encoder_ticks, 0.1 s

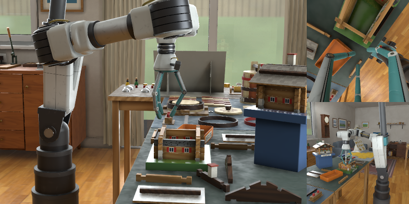R joints 111 28 -96 118 -80 84 90, 389 0 122, 2 1 -100, -100 4 -2, 52, tips 0 -15 200, 35 20 200, -35 20 199. Torso joints 252. Base. Camera 432 -1606 425, -5 99 -16, 100 6 1
3314,2372,954,3387,1138,3006,3076,52,0,-15,200,35,20,200,-35,20,199,252,0,0,2048

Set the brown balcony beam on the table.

3325,2498,946,3400,1145,3033,2965,51,0,-15,200,36,21,199,-36,21,199,252,0,0,2048
